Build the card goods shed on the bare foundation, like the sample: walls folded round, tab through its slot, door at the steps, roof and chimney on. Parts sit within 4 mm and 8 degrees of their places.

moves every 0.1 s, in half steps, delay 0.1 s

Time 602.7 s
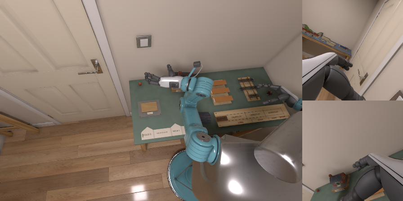C564 R649665345407536512519517597096t515488623i521606624m504606625e719704285 L512640359457535583589500546096t515512623i521394624m504394625e558696340

hold
B498501501
B492505505
B483511511
B474517517
B466521521
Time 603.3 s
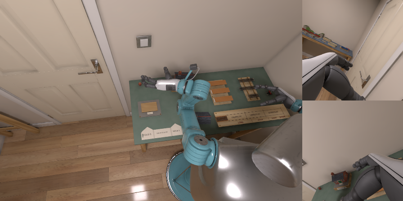C564 R643665342407536510517517597096t515488623i521606624m504606625e715704284 L506640353455535582588500548096t515512623i521394624m504394625e554696336

B460525525
B454528529
B449531533
B445533535
B443534536
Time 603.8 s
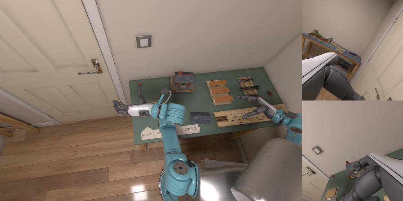C564 R613665324407536500506517598096t515488623i521606624m504606625e693704274 L476640320447535577582500557096t515512623i521394624m504394625e527696311

B442535537
B442535537
B443534536
B446532534
B450530532
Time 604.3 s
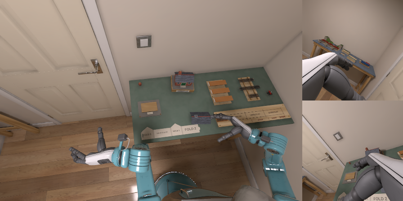C564 R578665296408536487493517598096t515488623i521606624m504606625e664704258 L442640273437535569573500568096t515512623i521394624m504394625e495695271

B456527529
B462523525
B469519520
B476515515
B485510510
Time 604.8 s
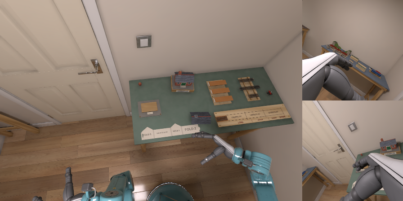C564 R556665274409536478484517597096t515488623i521606624m504606625e644704244 L424640239430535562567500574096t515512623i521394624m504394625e474695239

B493505504
hold
hold
hold
hold
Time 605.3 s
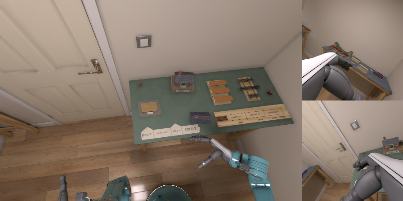C564 R554665272410536477482517597096t515488623i521606624m504606625e641704241 L422640235430535562566500575096t515512623i521394624m504394625e471696234

hold
R499510502e526492502 L501508503e522508509
R499526502e553488506 L501526503e545522522
R501540503e560494510 L500540504e554534531
R501544503e548504511 L498544504e572530538
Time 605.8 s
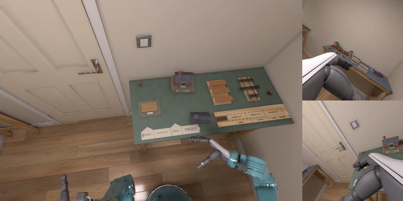C564 R554669272410536477482517597096t515488623i521606624m504606625e646703241 L422644235430535562566500575096t515512623i521394624m504394625e476698235

R500538500e538506510 L497540505498500499500e576522536
R502522496e530496506 L500528504e548516520
R502506496e521488502
hold
hold
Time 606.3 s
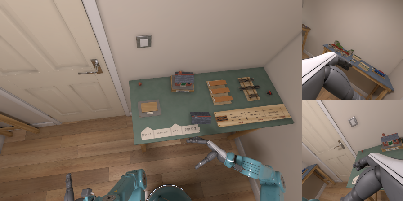C564 R554675271410536477482517597096t515488623i521606624m504606625e655702243 L421651236430536561566500575096t515512623i521394624m504394625e488703242

hold
hold
R499502502487498509500t500502501i500498501m500498500 L511508510506492510500t500498501i500502501m500502500e496544471
R496504503471496519500t500507501i500493501m500492500 L526518520513484522500t500493501i500507501m500508500e488586438
R495506506455494531500t500511501i500489501m500488500 L539530529521480535500t500489501i500511501m500512500e467612405
R493506505445494538500t500512501i500487500m500488500 L545534536524478541500t500488500i500513500m500512500e448606389
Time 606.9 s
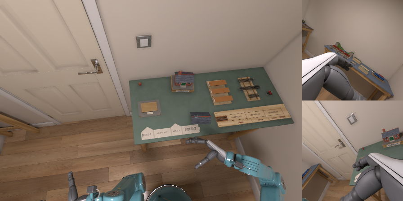C564 R553675272408528473480525595096t515490624i521603625m504604625e655704242 L423652237424528559561502579096t515510624i521397625m504396625e487711236

R494504508437494540500t500512500i500489500m500488500 L548536542528478547500t500488500i500511500m500512500e452584389
R496500509435492541500t500512500i500489500m500488500 L552534544530480553500t500488500i500511500m500512500e468560403
R496500512433492540500t500511500i500488500m500488500 L554532545530486557500t500487500i500512500m500512500e470542420
R496498513431492539500t500512500i500488500m500488500 L553528546528492561500t500487500i500512500m500512500e463524439
R497494514432494538500t500511500i500488500m500488500 L547524544527498563500t500489500i500512500m500512500e460510455
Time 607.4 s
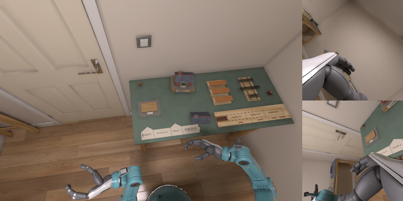C564 R552674273409476466458561568061t515508624i521584626m504585625e651715235 L436659247413478544545504589061t515491624i521416625m504415625e477731211

R501492516430494537500t500510500i500495500m500495500 L546520543524504563500t500498500i500502500m500501500e463504471
R502492519431492535500t500502500i500495500m500495500 L547514541519510565500t501489499i500508499m500504499
R501492521429492534500t500503500i500498500 L544512542513514564500t500499500i500502500m500503500
R503490521429492534500i500497500 L540508540509518563500t500497500i500503500
R503492521429492534500t501511498i500492499m500496499 L541506538507522562500t500494499i500505499m500503500
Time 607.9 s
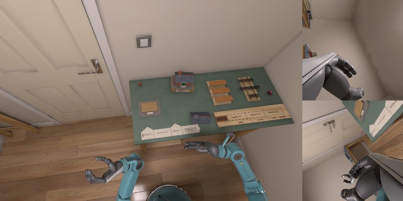C564 R553670279426433490433571520039t515519625i521573625m504574625e644723230 L450662258443427538544512589036t516478624i521428625m504425625e466732203

R505494525429492534500t500502500i500499500m500499500 L541504538501528561500t501482496i500512497m500505498
R505494527429490534500i500502500 L539504538495530560500t500499500i500501500m500501500
R505494527430490532500 L539502535488532556500t499506501i500495501m500499500e434462489
R506496528430490532500m500501500 L538502537481534555500m500498501
R506498528429490534500t500499500 L539502535478536554500
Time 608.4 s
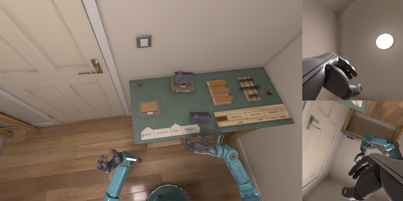C564 R555668287449421534414545475034t515523624i521572625m504572625e639728226 L463662268499411546551539576028t516473623i521432625m504429625e451724201

R507502530429492534500 L539504535473538549500
R506504532429492534500 L540506536466538546500
R508506533431490535500 L540506536462536544500
R506510532430490537500 L540510536458534539500
R506514532430492537500 L542512537454532535500
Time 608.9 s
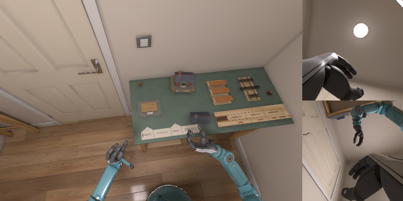C564 R557669297466444575411492454036t515522624i521573625m504572625e640728225 L475664278552437557546577544036t515479624i521428625m504428625e436712198

R508518533430494537500 L544516538450530533500
R508522533432494538500 L544520538447526530500
R508526533432494538500 L544526538442522527500
R508532533432496538500 L544532538439520523500
R509536531432498538500 L546538538438516521500
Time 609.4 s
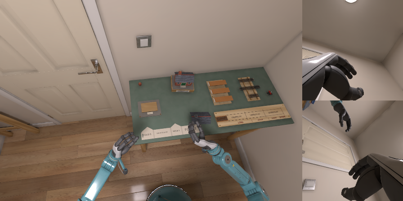C564 R559676307472489595426439471036t515522624i521573625m504572625e645723229 L488671288580483558526596492036t515479624i521428625m504428625e427700196

R507540530431500539500 L547544539436510517500
R507544530433500540500 L547550539435504514500
R505552530433502540500 L549558540434498512500
R506556528433504540500 L554570540435492510500
R505562525431508539500 L556580537435488510500
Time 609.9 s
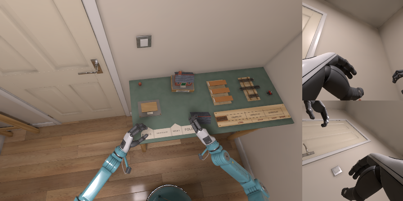C564 R561689314467536587454413519036t515522624i521573625m504572625e644722232 L500686298583526548511578439036t515479624i521428625m504428625e426694200

R506568523432510538500e480508504 L552588535437484509500
R506574523434510539500e479510503 L545592536441478506500
R507578521434514539500e475512501 L544598538445472506500
R504586518432516538500 L543602535450468506500
R504592515433518536500 L540602531455468505500
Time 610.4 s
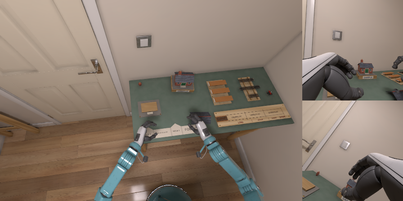C564 R562709320454567558488431571036t515522624i521573625m504572625e638725232 L513710307574556538520536409036t515479624i521428625m504428625e446717208

R504598513432520533500 L539600529462468505500
R505600512436522530500 L537594525466470505500e580526524
R504596509442520527500 L532584521470472505500e572516522
R504578506454516520500 L525568517478476505500e555508519
R502554505467512513500 L518550513484484505500e536500518
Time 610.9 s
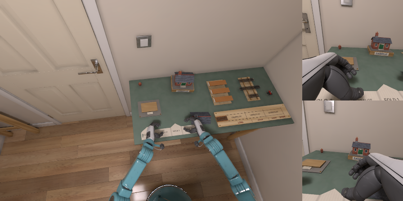C564 R563734322439575524517484597036t515522624i521573625m504572625e629729231 L522735314562571535544505410036t515479624i521428625m504428625e468726215

R501526503483508507500 L509526509492492503500e513498513
Le502498505
R500500500500500500500
hold
hold
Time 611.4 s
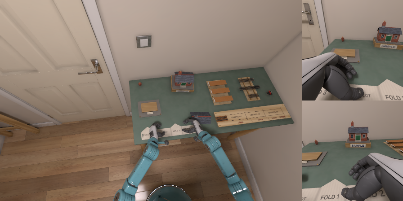C564 R563741322435574516524500597036t515522624i521573625m504572625e627729232 L524742316558574534551500414036t515479624i521428625m504428625e473726217

R503514499 L503512499
R504524497501500498500 L506522496
R506524487 L507522486
R506514479 L506512474
R507506463 L506504461
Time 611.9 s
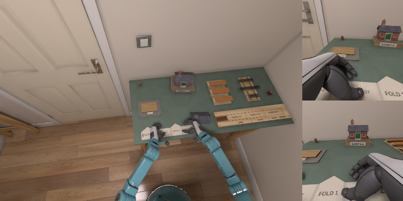C564 R563745321435575516523500597036t515522624i521573625m504572625e627730230 L525745315558574534551500414036t515479624i521428625m504428625e474727216

R507504450498498499500 L509504451
R508502448 L509504451
R507502454 L508502457
R504502473 L504502475
Rm499499500
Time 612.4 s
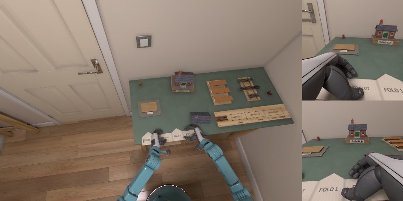C564 R565745310435575516523499597036t515522624i521573625m504573625e631733221 L527745304558574534551500414036t515479624i521428625m504427625e472731208

hold
L500502500
Lm499500501
R499492497504504497500m500499500 L499492497503500504500
R501474494513508493500 L498476495512502508500e488498496
R505462485526512488500 L491464487523502516500e480500486
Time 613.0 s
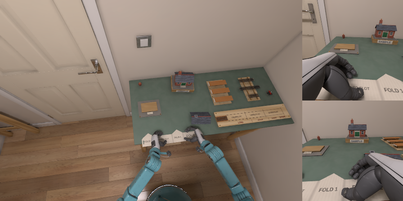C564 R566745308436575517523499597036t515522624i521573625m504572625e632733220 L527745302557575534551501414036t515479624i521428625m504428626e472732207

R511462474539518479500 L483464476533502523500
R517470466546524474500e478526427 L476474463539502529500
R521480462547528472500e471524414 L468482457542502532500m501500499
R523492462548528470500e463520408 L464490455543500535500
R521502466546530467500e469512420 L461496454542496537500
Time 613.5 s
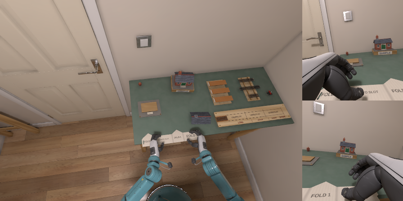C564 R570737303456574551536462585035t515522624i521573625m504572625e627738206 L521737296542572555545536418036t515479624i521428625m504428626e466734197

R521510468543530463500e481506444 L457506456542494537500
R521516472539532461500e497500474 L457512461541492538500
R518522478536532460500e496500496 L459522466539488539500
R516524486532534458500m500501500e493500519 L465526471536486540500
R510530494527534455500e486502542 L470534480534486539500
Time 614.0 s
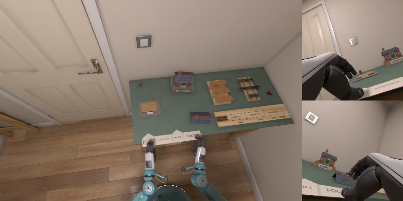C564 R577739296496556583536424554035t515522624i521573625m504572625e623740193 L509738286515556581530576442036t515479624i521428625m505428625e463736176

R508534502523536453500e474502552 L474536489531484540500
R504534506518532460500e458502544 L481534497527484536500
R500530509512526468500 L489528504522486529500
R498522508506518479500 L496520504515490519500
L498510504506496510500
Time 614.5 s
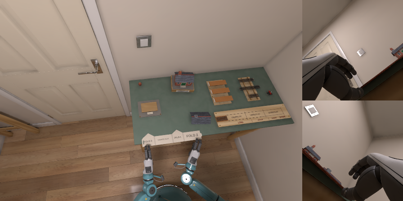C564 R580746296538533587516406529036t515522624i521573625m504573625e615740204 L502746284489535593508594466036t515479624i521428625m505428625e466737175

hold
hold
hold
hold
hold
R497504514t500505500i500495500m500495500 L497502514t500495500i500504500m500504500
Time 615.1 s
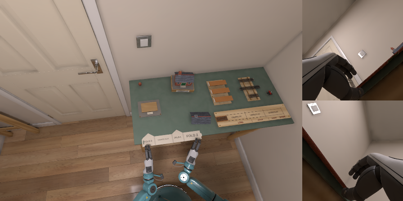C564 R580747297542531585513405528036t515522624i521573625m504573625e613740205 L502747285486531594505595469036t515479624i521428625m505428625e467737176

R495506529 L495506529
R494506535t500505500i500495500 L494508535i500504500m500504500
R495506529t500504500i500495500m500495500 L495506529t500496500i500504500m500504500
R497502519t500504500i500495500m500495500 L496504516t500496500i500504500m500504500
Rt500504500i500495500m500495500 Li500504500m500504500
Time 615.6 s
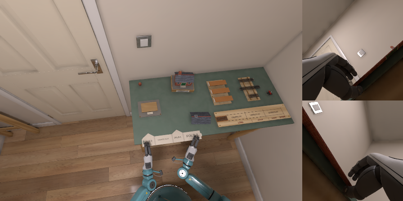C564 R579749303542531585513405528025t515527624i521567625m504567625e610739209 L501749291486531594505595469027t515474624i521432625m505432625e468737181

R500500500t500504500i500495500m500495500 L500500500t500496500i500504500m500504500
Rt500504500i500495500m500495500 Lt500496500i500504500m500504500
Rt500504500i500495500m500495500 Li500504500m500504500
R500500500500502500500t499505500i500494500m500495500 Lt500496500i500505500m500504500
Rt499505500i500494500m500495500 Lt500496500i500505500m499504500
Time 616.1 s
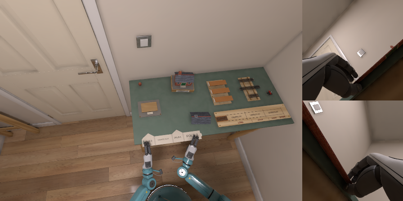C564 R579749304542531585513405528012t516533624i521559626m504560625e610739210 L501749291486531594505595469015t515468624i521438625m505438625e468737182

R499498502500500500500t500505500i500494500m500495500 Lt500496500i500505500m499504500
R500500500t500505500i500494500m500495500 Lt500496500i500505500m500504500
R500500500t500505500m500495500 Lt500496500i500505500m500505500
Rt500503499i500497499m500499500 Lt500496500i500505500m500505500
Rt501508497i499495497m500499498 Lt500496500i500504500m500505500
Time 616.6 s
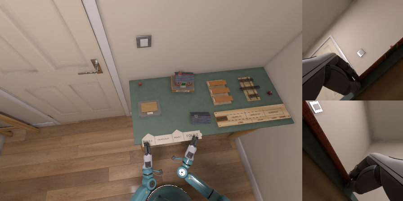C564 R579749304543531585513405528000t515538625i521553626m504553626e610739210 L501749291486531594505595469003t515463624i521445626m504444625e468737182

Rt501510496i499494497m500498498 Lt500498499i500502499m500500499
Lt501493497i499505498m500500499
Rt501510497i500492498m500496499 Lt501488495i499508496m500502498
Lt501487495
Lt501488496i500509496m501504498
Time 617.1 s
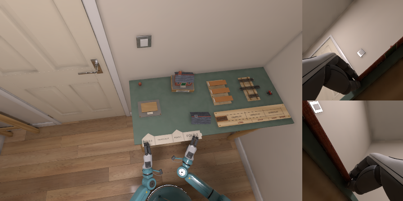C564 R579749304543531585513405528000t515539624i521552626m504553625e610739210 L501749291486531594505595469000t515461624i521447626m504446625e468737182

hold
hold
Lm500503499
hold
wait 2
R500502500502500483500 L500500500498500508500
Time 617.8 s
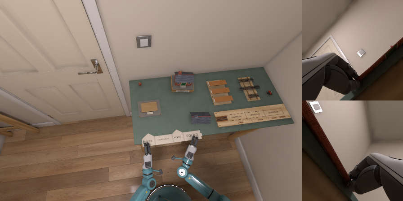C564 R579749304543531585513405528000t515538625i522551626m504552625e610739210 L501749291486531594505595469000t515461624i522448625m504447625e468737182

R500502500505500467500 L500500500497500519500
R500500500507500454500 L502498501496500527500
R500496500509500446500 L502494501495500533500
R499492502508500439500m501500500 L502490501494500539500
R497486501510500436500t500512496i498491496 L502486501494500544500
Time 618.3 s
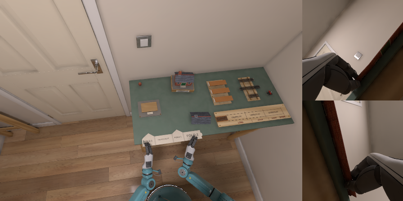C564 R579748304549512586484404523000t516538625i522552626m504550625e612739213 L501748291480531593488594467000t516461624i522447625m504448624e466736181

R496478500510500440500t500513496i498490496m500499499 L504484500495500542500
R494474499509498446500t499511496i499490496m500499499 L506484501496502538500i498510496m500499500
R489466499511496447500t499506498i500493497m499500500 L508484502500504540500
R486460497513494442500t499507497i500491497 L509484500501506543500
R483456498513490437500t499509497 L511484501501508543500t500489496m500502499
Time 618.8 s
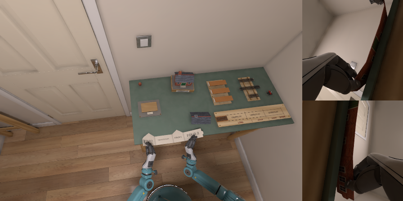C564 R577740304546479586437424515000t516539625i522553626m504550624e622737216 L502744292471524592455582464000t516460624i521447625m504448624e463735180

R481454497512488435500t499507498i499493498m501500500 L511482501501510543500
R476454499512486435500 L510482503502512541500
R472454502511486434500t499509498i498492497 L508480506502514537500
R469454505509484437500t499510496i499491496m500499499 L507480508500516531500
R465456507505482440500t500512496i499490496 L507478513499516529500
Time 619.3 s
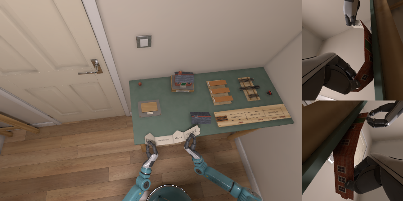C564 R570727303515450585405470500000t516539625i521553626m505551625e640730220 L505739292473512595425559471000t516460624i521447625m504449623e457732181

R462458513502484443500t500513495i499489496m500498499 L508478515499514524500
R459460515500486446500t500514495 L506478519498514521500
R456462516498486450500i499489495m500497499e513478522 L505478521496512518500
R453464519499488453500t500512496i499490496e497492519 L509476522495510515500e538522495
R450468520500490455500t500511496i499491496m500498499 L511472523496506513500e605554474
